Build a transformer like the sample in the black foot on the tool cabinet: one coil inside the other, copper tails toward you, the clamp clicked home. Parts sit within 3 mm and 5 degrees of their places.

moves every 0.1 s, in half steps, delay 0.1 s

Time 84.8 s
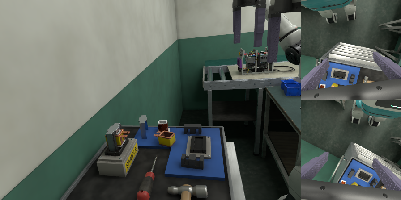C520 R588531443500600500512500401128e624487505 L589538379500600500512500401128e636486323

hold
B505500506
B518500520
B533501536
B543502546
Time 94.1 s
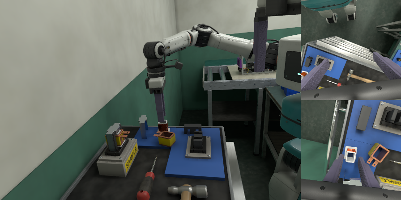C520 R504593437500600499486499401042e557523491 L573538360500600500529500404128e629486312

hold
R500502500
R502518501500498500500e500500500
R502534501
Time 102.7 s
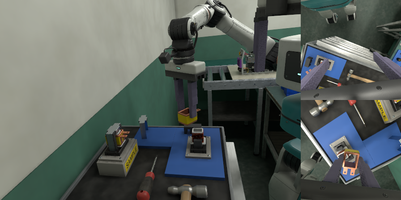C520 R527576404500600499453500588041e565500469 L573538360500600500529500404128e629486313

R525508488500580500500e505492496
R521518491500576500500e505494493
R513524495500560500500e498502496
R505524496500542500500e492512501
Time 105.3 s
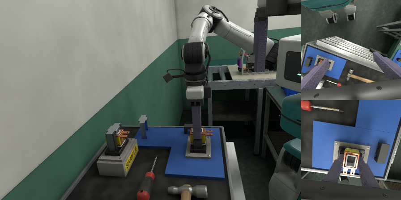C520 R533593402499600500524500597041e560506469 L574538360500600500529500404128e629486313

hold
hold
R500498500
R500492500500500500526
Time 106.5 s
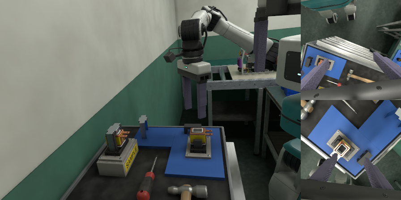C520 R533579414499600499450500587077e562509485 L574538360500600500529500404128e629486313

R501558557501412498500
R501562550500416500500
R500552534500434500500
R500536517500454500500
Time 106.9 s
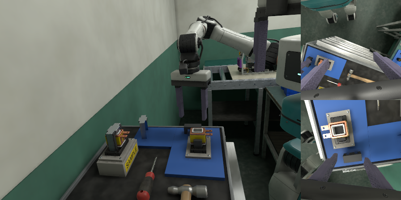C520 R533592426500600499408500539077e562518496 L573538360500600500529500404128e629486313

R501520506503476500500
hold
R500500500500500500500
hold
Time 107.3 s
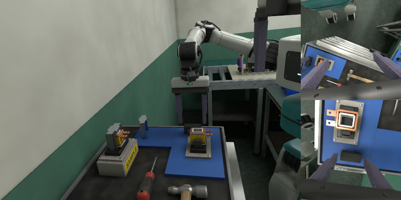C520 R533596427500600501403500524077e561520496 L573538360500600500529500404128e629486313

R499502502
R500520500
R502536501500502500500
R500534500
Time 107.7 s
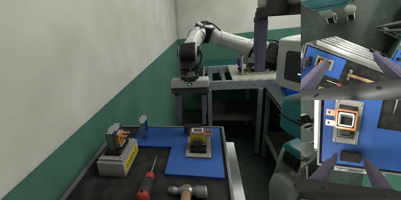C520 R533599428500600500403500524077e561521497 L574538360500600500529500404128e629486313

R500522500500500500480e498502499
R500512500
hold
hold
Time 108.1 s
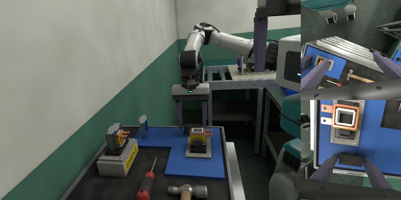C520 R533603428500600500403500525077e560522496 L574538360500600500529500404128e629486313

hold
hold
hold
hold
R500472497500514500500
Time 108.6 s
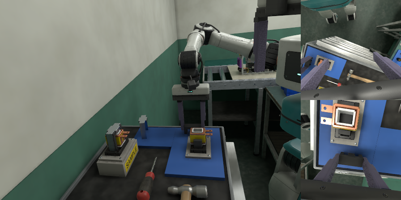C520 R533603428500600500403500525065e560522496 L573538360500600500529500404128e629486313

R500442490500532500500
R501422471500556500500
R501416457500576500500e507448459
R499424446500584500500e507446449
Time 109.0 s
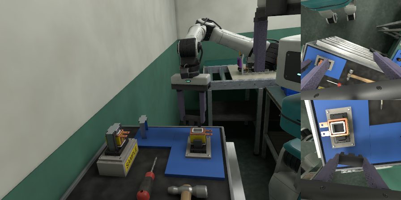C520 R533588422500600500421500561065e562514491 L573538360500600500529500404128e629486313

R499438443500586500500e505454445
R499456443500586500500e504460442
R499470443500584500500e506466443
R500490448500584500500
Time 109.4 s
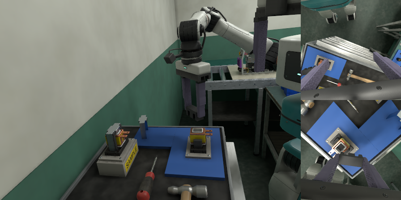C520 R533577409501600500475500597065e563505478 L573538360500600500529500404128e629486313

R499508453499580502500
R499528470499560502500
R500536486500538500500
R501524496500520500500
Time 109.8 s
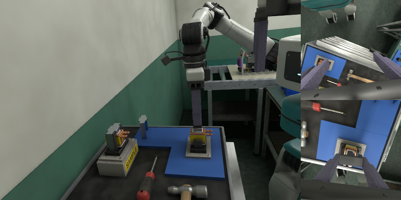C520 R533582402500600500521500598065e562503470 L573538360500600500529500404128e629486313

hold
R500498500
hold
hold
R500504500498500499500
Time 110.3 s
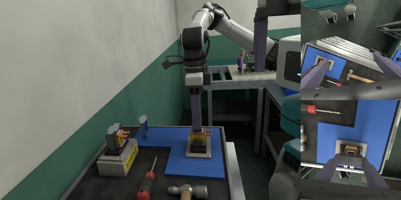C520 R533583402500600500524500597065e562503470 L573538360500600500529500404128e629486313

R500510497500498497500
R498516499
R500520500500500500500
R502524501
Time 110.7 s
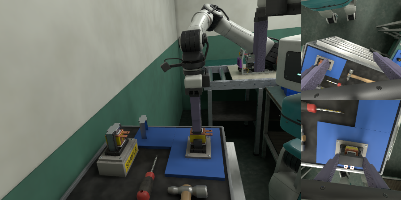C520 R533586402501600500523500597065e561505470 L573538360500600500529500404128e629486313

R502524501
R500518500
R500510500
hold
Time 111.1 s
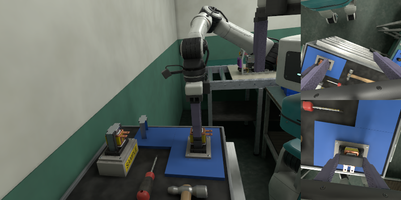C520 R533591402501600499523500597065e560506470 L573538360500600500529500404128e629486313

hold
R500500500500500500510
hold
hold
hold
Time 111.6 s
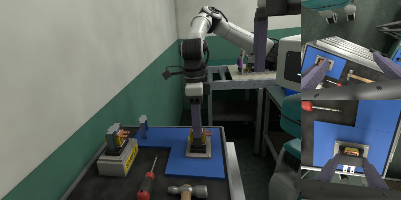C520 R533591402501600500524500597075e560506470 L574538360500600500529500404128e629486313

R500498500
R500490500498500499507
R497466500
R490444507500498500500
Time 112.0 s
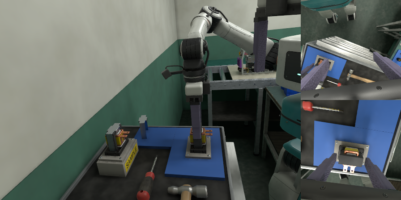C520 R533589402501600499524501597082e561506471 L573538360500600500529500404128e629486313

R459442527502496501500e510488510
R427456551502492501500e500502514
R408478565500490500500e488518516
R400498569500490500500
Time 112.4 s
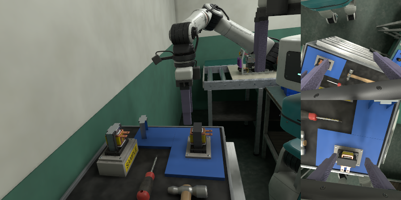C520 R521578410501600499519500598082e561506474 L574538360500600500529500404128e629486313

R401512567502490501500
R401518567502490501500
R402524566500492503500
R409528563500492503500
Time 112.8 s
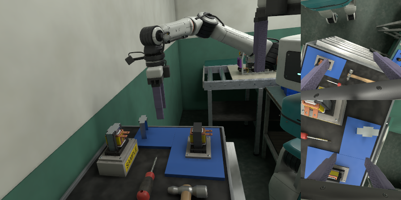C520 R499580425502600499512500599082e555515473 L574538360500600500529500404128e629486312

R429528548500492503500
R454524531
R476514513502498504500
hold
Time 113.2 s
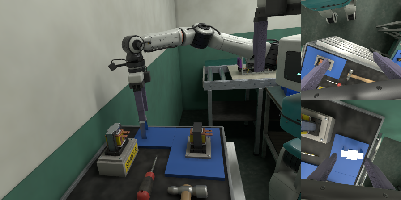C520 R486586434501600499507501600082e552522469 L573538360500600500529500404128e629486312

hold
R500498500500500500500
hold
hold
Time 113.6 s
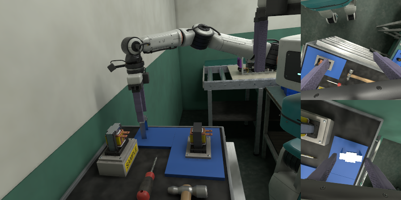C520 R486586434500600500507500600082e552522469 L574538360500600500529500404128e629486313

R500524497
R500546497
R500542500
R499524502500500500478
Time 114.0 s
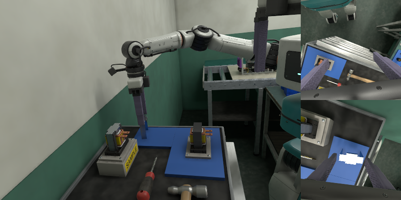C520 R486592434500600500507500600082e551524470 L573538360500600500529500404128e629486313

R500510500
R500506500
hold
hold
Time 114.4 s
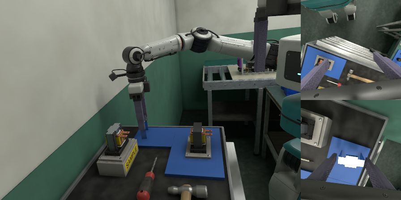C520 R485594434500600500507500600079e551525470 L574538360500600500529500404128e629486313

hold
hold
hold
R518484488
R538466473500504500500
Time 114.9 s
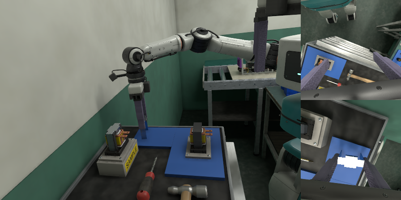C520 R486594434500600500507500600069e551524471 L573538360500600500529500404128e629486313

R560450457500508500500e524450515
R578446445500508500500
R588446442500508500500
R589448440500510497500
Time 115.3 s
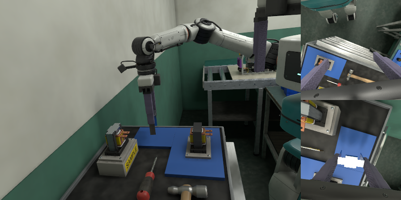C520 R500584423499600500512500599069e557512475 L574538360500600500529500404128e629486313

R587450439500510497500
R588452437500508497500
R590460439500508497500
R586470441500510497500e524464480
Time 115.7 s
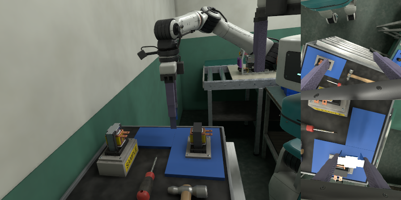C520 R520573410500600500519500598069e562503472 L573538360500600500529500404128e629486313

R566492456498508499500e517474483
R541510473
R519512487
hold
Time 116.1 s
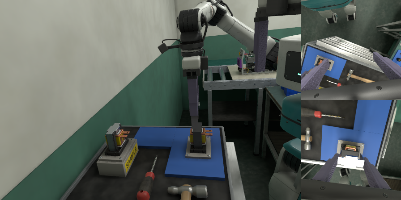C520 R533572402500600500523500597069e565500470 L574538360500600500529500404128e629486313

hold
hold
R499506502
R499512502
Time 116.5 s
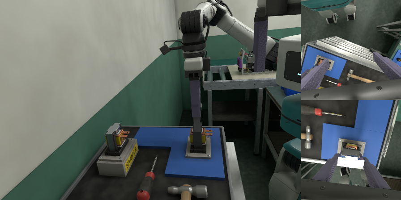C520 R533573402500600499523500597069e565500470 L574538360500600500529500404128e629486313

R500516500
R500520500
R500528500
R498536499
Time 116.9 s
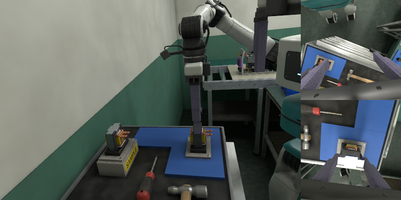C520 R533578402500600500523500597069e563502470 L574538360500600500529500404128e629486313

R500538500
R500538500
R500538500
R500538500
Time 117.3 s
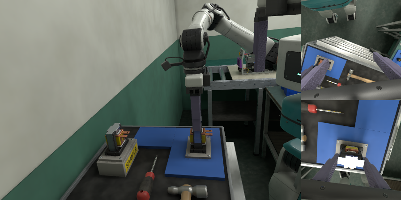C520 R533586402500600500523500597069e561504470 L573538360500600500529500404128e629486313

R500530500
R500518500
R500516500
R500516500
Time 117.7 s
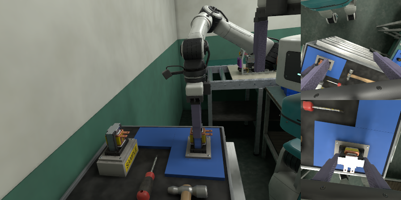C520 R533591402500600499523500597069e560506470 L574538360500600500529500404128e629486313

R500518500
R500522500
R500526500
R500528500
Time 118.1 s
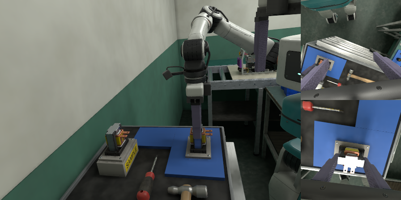C520 R533591402500600499524501597069e560506470 L574538360500600500529500404128e629486313

hold
hold
R500512500
R500498500
R498494499
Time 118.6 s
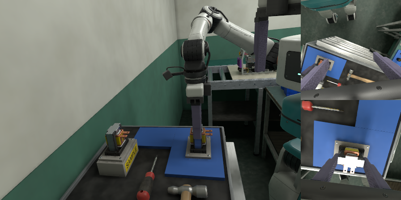C520 R533591402500600500524500597069e560506470 L573538360500600500529500404128e629486312

hold
hold
hold
R498496499500500500514
R498500499
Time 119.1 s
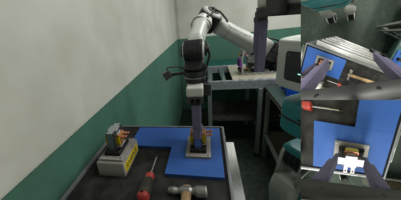C520 R533591402500600500524500597069e560506470 L573538360500600500529500404128e629486313

hold
hold
R502500501
R502492501
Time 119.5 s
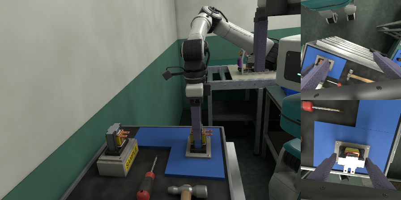C520 R533591402500600500523500597083e560506470 L573538360500600500529500404128e629486313

R500472500
R503448500e516478499
R514424498e524466500
R526410494
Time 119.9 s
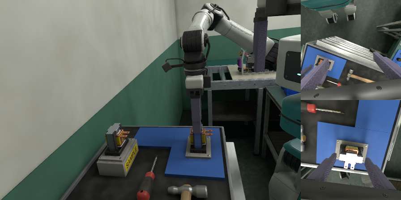C520 R534580401500600499524501597083e563502470 L573538360500600500529500404128e629486313

R539408490
R541416490
R534436490
R525458493
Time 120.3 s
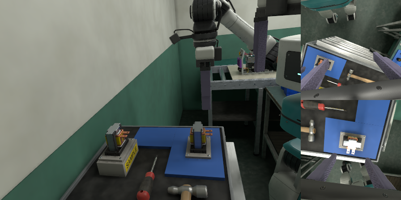C520 R542562399500600499524501597083e569495470 L574538360500600500529500404128e629486313

R512480496
R503494500
hold
hold
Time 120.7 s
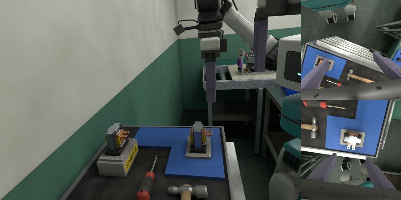C520 R544560399500600500524500597083e570494470 L573538360500600500529500404128e629486313

hold
hold
hold
hold
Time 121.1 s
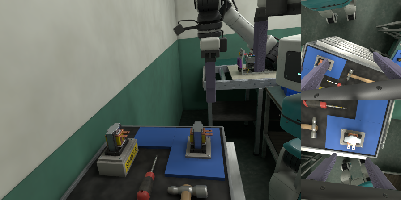C520 R544560399500600500523500597083e570494470 L573538360500600500529500404128e629486313

hold
hold
hold
hold
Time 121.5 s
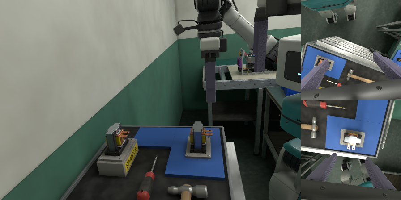C520 R544560399500600500523500597083e570494470 L574538360500600500529500404128e629486313

done
